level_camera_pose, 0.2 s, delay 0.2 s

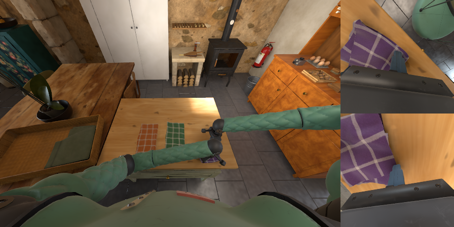R 305 813 402, 0 100 0, -10 0 99, 0. L 235 813 266, 0 100 1, -87 0 -50, 0. Base. Head 0 50. Camera 1608, 0 77 64, 100 0 0
R576703351500600500490500599000 L559703316500600501413500450000 B500500500 E500500

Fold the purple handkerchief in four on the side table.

R576704350500600500490500600000 L559704316
